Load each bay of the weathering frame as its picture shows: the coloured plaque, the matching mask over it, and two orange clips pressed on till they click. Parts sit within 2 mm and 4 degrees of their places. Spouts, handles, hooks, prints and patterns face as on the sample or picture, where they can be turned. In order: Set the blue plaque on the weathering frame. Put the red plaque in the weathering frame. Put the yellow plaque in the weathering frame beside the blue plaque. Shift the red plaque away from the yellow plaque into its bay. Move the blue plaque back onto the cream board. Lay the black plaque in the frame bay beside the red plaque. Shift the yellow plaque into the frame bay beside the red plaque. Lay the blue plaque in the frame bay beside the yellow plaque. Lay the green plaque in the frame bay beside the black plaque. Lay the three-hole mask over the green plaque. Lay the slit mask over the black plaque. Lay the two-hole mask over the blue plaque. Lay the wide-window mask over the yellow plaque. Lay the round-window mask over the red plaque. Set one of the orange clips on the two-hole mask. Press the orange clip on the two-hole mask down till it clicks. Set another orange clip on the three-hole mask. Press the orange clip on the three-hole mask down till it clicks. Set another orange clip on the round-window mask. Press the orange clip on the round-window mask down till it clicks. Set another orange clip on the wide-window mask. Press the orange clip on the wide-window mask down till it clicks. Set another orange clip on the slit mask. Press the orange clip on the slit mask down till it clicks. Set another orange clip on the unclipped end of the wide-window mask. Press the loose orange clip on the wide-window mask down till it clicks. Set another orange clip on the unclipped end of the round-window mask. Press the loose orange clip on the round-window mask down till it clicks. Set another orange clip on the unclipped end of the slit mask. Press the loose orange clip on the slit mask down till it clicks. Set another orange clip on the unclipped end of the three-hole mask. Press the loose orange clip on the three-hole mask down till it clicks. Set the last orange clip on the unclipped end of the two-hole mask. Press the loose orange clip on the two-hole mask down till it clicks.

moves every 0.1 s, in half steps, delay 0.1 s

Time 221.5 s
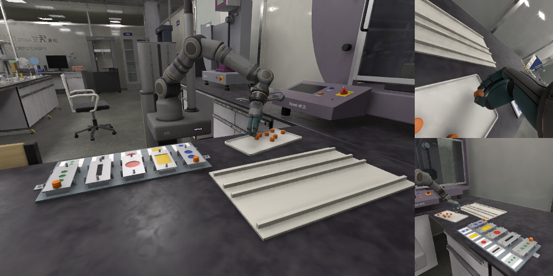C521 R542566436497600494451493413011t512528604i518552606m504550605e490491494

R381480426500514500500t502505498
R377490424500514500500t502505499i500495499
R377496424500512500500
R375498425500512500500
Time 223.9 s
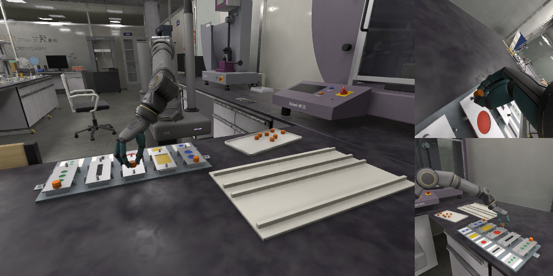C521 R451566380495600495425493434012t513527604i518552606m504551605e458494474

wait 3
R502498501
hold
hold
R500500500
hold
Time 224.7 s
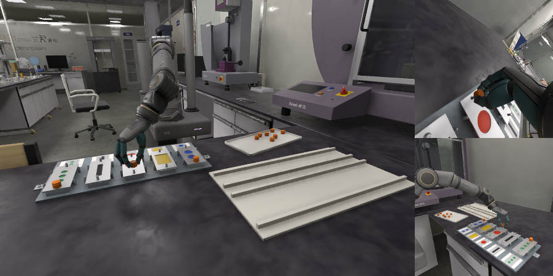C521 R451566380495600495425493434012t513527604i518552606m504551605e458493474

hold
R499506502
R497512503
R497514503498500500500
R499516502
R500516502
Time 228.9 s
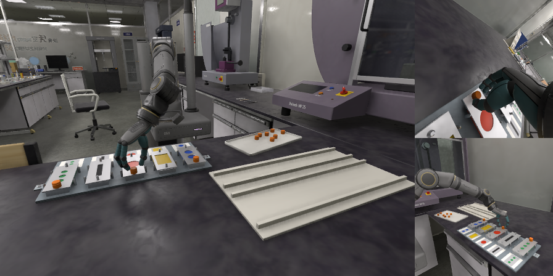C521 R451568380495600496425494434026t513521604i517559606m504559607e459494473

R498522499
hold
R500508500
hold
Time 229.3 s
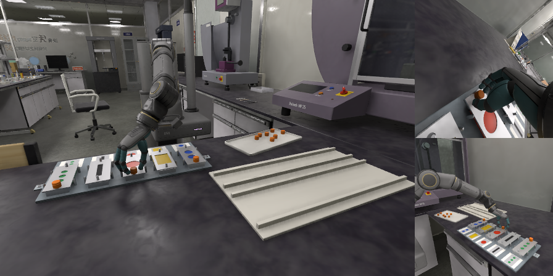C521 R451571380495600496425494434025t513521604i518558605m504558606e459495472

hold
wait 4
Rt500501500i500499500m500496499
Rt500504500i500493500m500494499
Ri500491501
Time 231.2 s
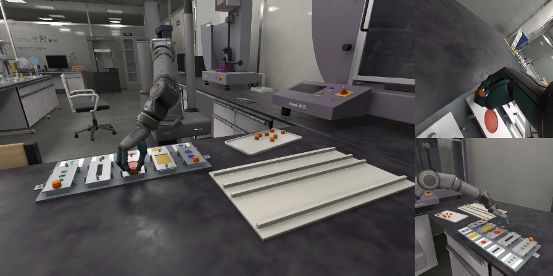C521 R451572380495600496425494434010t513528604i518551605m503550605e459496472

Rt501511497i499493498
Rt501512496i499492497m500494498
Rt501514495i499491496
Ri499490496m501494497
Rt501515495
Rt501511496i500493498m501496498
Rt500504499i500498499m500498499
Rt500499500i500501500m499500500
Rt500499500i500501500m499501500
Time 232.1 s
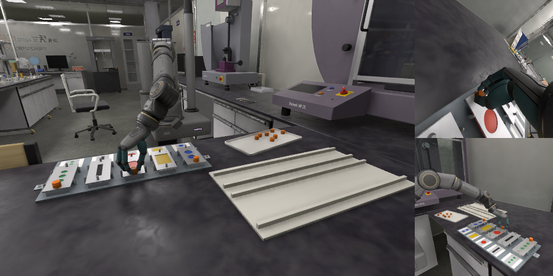C521 R451571380495600496425494434010t512528604i518551605m503550606e459496472

Rt500499500i500502500m500502500
Rt500498500i500502500m500503500
Rt500495500i500505500m500507500
Rt500494500i500506500m500507500
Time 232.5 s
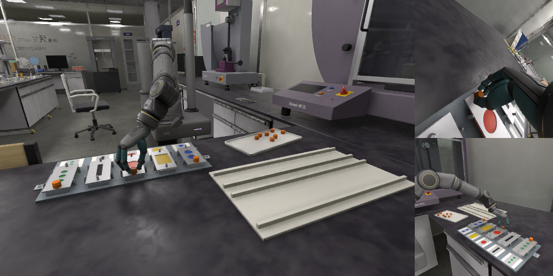C521 R451571380495600496425493434015t512525605i518553605m503552606e459495473

Ri500504500
Rm501502499
hold
hold
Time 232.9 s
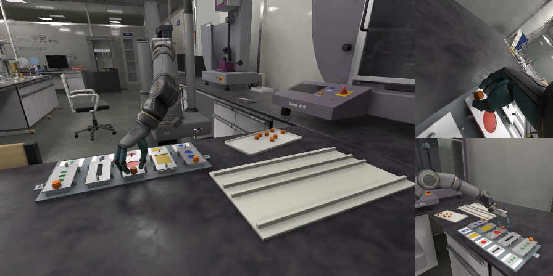C521 R451571380495600496425493434027t512520605i518558605m503559605e459495473

R500496502
R506476507
R518454516500496500500
R548448538500488500500
R578456560500478500500
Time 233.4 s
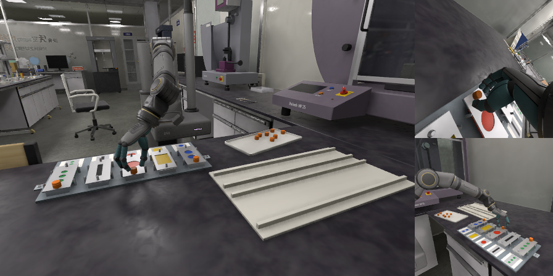C521 R452568381495600496426494433027t512520605i518558605m504559605e459494474

R601472577500474500500
R613486586500470500500
R616494590500470500500
R616498591500470500500e525462562
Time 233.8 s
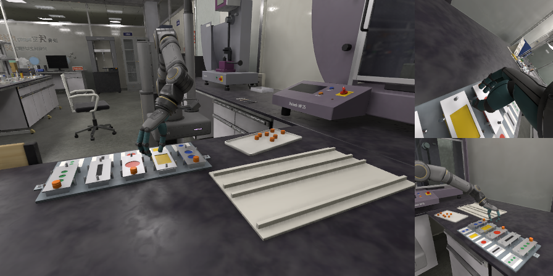C521 R466562391496600495435493425027t512519605i518558605m504559605e461485483

R616500591502470500500
R616500590502470500500
R616500590502470500500
R616500590500470500500
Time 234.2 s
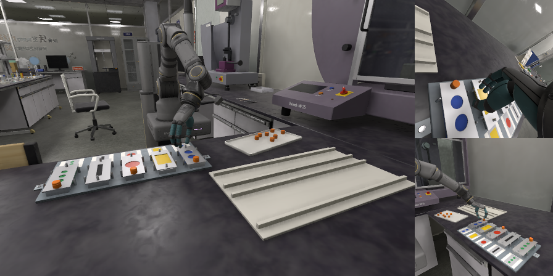C521 R484562405496600494448493415027t512519605i518558605m504559605e465480492

R614500590500470500500
R616500590500470500500
R616500590502470500500
R616500590502470500500
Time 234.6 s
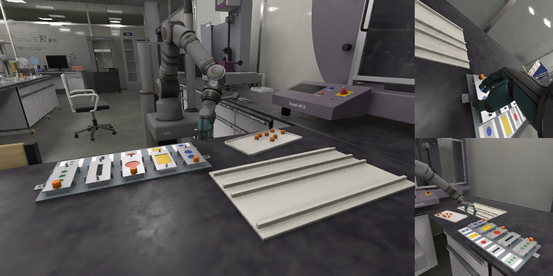C521 R503562419497600493463493407027t512519605i518558605m504559605e467477499

R614500590502470500500
R614500590500470500500
R616500590500470500500
R616500590500470500500
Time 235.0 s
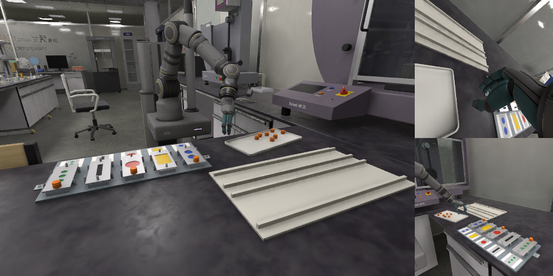C521 R521562433498600493478493403027t512519605i518558605m504559605e470477502

R611502587500470500500
R606506582501472498500
R586512568501476498500
R566516552501482498500
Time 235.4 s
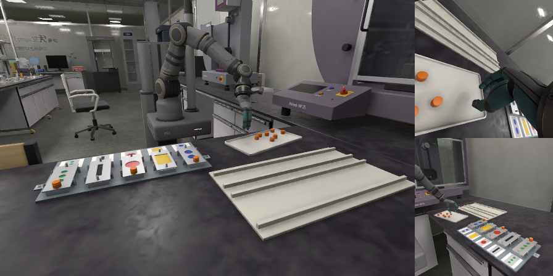C521 R539563447499600493494493400027t512519605i518558605m504559605e475478503

R545526534500488500500
R530534524
R517534512
R508528506
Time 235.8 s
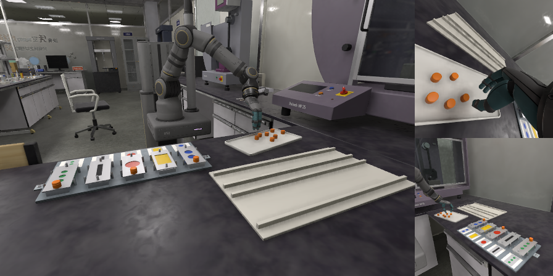C521 R548566454500600493503493400027t512519605i518558605m504559605e480481502

R502518501
hold
hold
hold
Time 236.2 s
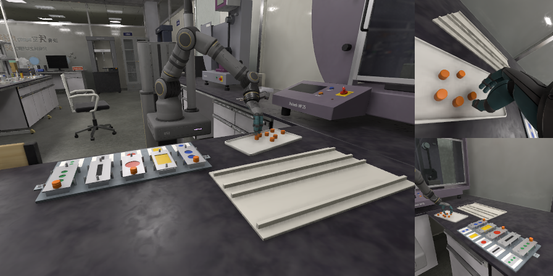C521 R550570455500600493503493400027t512519605i518558605m504559605e482482501

R498498499
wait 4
R497498497
hold
hold
hold
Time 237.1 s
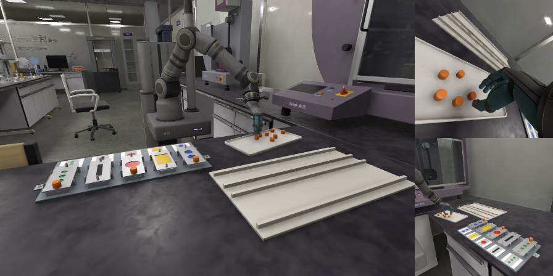C521 R549570455500600493503493400027t512519605i518558605m504559605e482482501

hold
R501514496
R502528493
R502536493501500498500
R501534496
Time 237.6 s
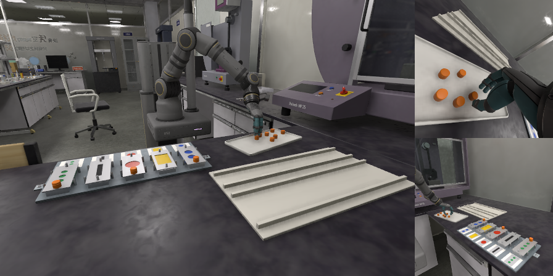C521 R550573454500600493503493400027t512519605i518558605m504559605e483483500

R500522498
R500512498500500500500
hold
hold
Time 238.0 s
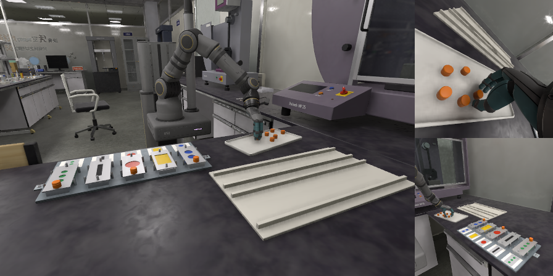C521 R550576454501600493503493400027t512519605i518558605m504559605e485485499

hold
Rt501504500i500498500m500498500
Rt501506500i500495500m500492500
Rm500491500
Rt500505500i500495500m500495500
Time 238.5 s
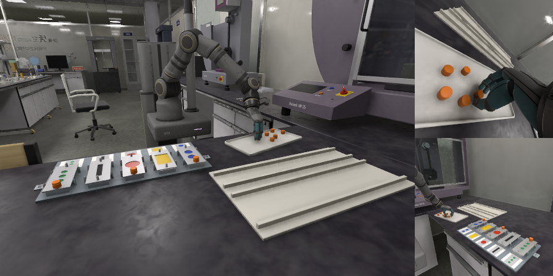C521 R550576454500600493503493400019t513523605i518556605m504555605e485485499

Rt500504500i500495500m500496500
Rt500504500i500495500
Rt500503499i500498499m500499500
Rt501507497i499497498m500499499
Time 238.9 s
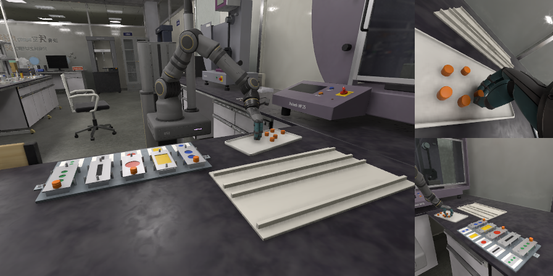C521 R550576454500600493503493400012t513526605i518552606m504550605e485485499

R498494500t501508497i499496498m500499499
R498470499t501508497i499495498m500498499
R491442496500502500500i500494498m500497499
R461424483500506500500t500507498
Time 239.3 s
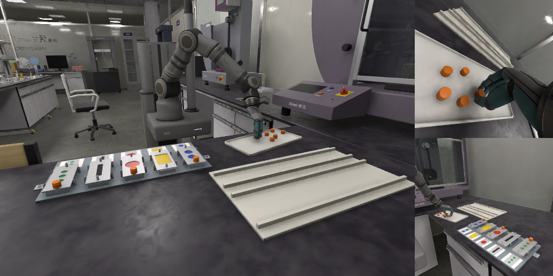C521 R550574454500600493503493400011t513528604i518552605m503550605e484484499

R427422468500510500500t500508498i500494498
R394442453500512500500
R375464443500514500500t501510497i499493498
R366482439500516500500t501511497i499492498m500497499
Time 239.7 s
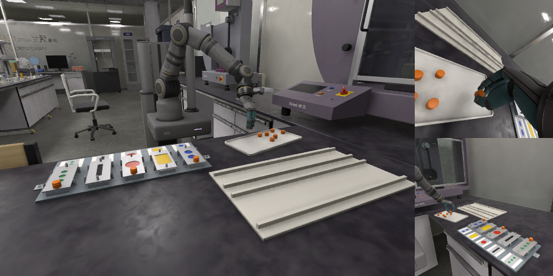C521 R539563449500600493498493400010t513528604i518552605m503549605e476478503

R362492438500516500500
R360498439500516502500
R360500437500516502500
R360500439500516502500
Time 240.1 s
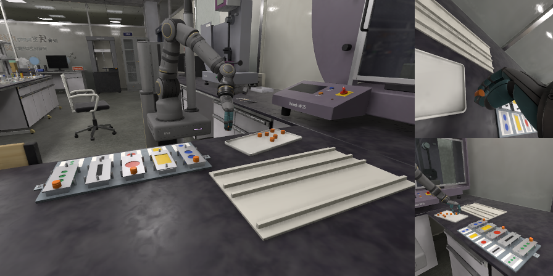C521 R518562440500600493490493401010t513528604i518552605m503549605e466474507

R360498439500516500500
R360498439500516500500
R360498437500516500500
R360498437500516500500
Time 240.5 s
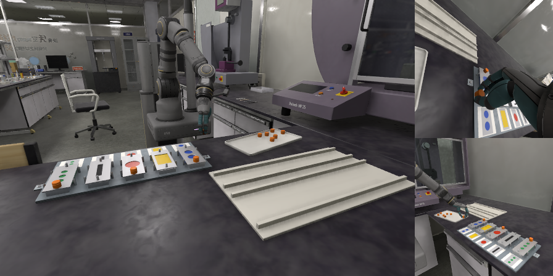C521 R496562430499600493481493402010t513528604i518552605m503549605e460472510

R360500437500516500500
R362502440500514500500
R369504443499514502500
R392510452499512502500
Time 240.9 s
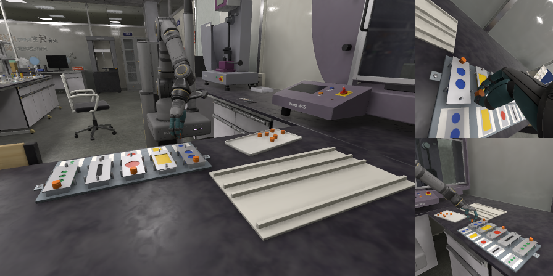C521 R474562420499600494473494404010t513528604i518552605m503549605e457472510

R419518464
R452522479500504500500
R477522489
hold
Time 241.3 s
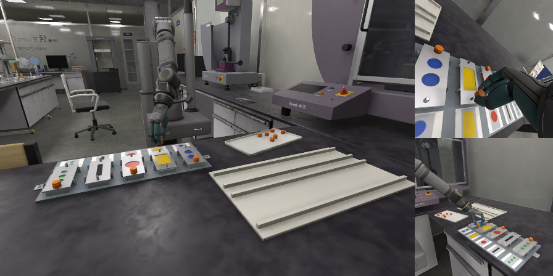C521 R461565415498600494469493405010t513528604i518552605m503549605e455473505

R498508499
hold
hold
hold
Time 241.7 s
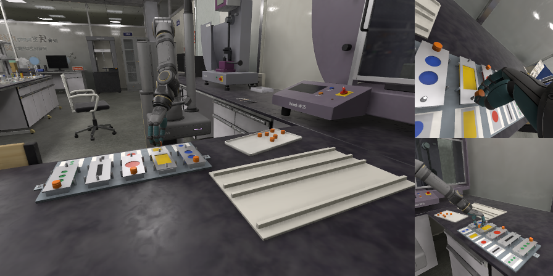C521 R461566415498600493469493405010t513528604i518552605m503549605e455473504

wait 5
R500508500498502500500
R500514500498500499500
R500518500498500499500
R500518500
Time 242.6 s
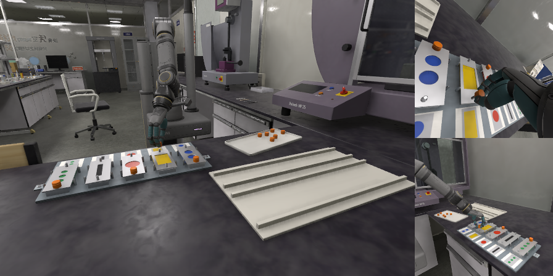C521 R461567415498600493468493405010t513528604i518552605m503549605e456473504

R500518500
R500518500
R500514500
hold
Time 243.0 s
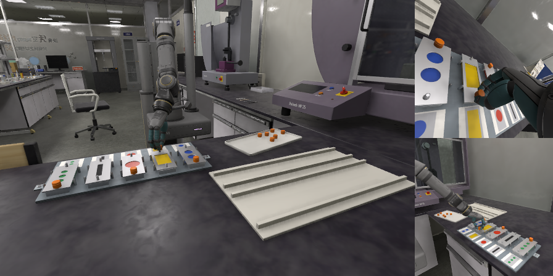C521 R461570415498600492469492405010t512528604i518552605m503549605e456474502

Rt501507498i500494498m501498499
hold
hold
Rt501505499i499495499
